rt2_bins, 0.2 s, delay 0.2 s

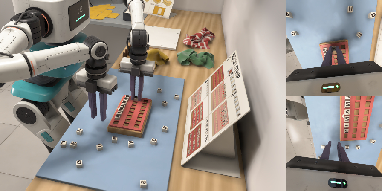R 333 -331 85, 0 0 -100, 98 -20 0, 27. L 430 -139 59, 0 0 -100, 100 -1 0, 17. Base. Camera 601 -1035 664, -13 83 -55, 98 19 5

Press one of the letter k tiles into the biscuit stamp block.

0 128 128 128 128 128 128 201 128 128 130 128 128 128 255 128 128 128
